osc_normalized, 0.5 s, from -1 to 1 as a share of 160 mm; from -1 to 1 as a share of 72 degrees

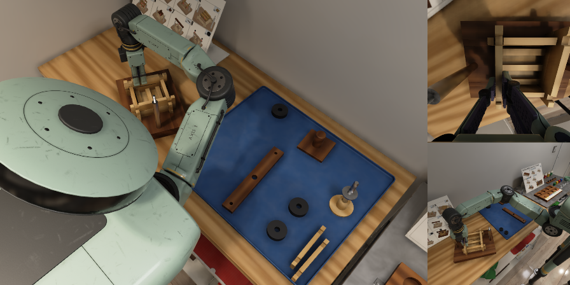R 545 477 100, 0 0 -100, -45 -90 -1, 11. Base. Camera 54 -348 1046, 42 39 -82, 70 -71 2

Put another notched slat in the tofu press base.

[-0.004, -0.001, -0.026, 0.000, 0.000, 0.000, 1.00, 0.000, 0.000, 0.000]
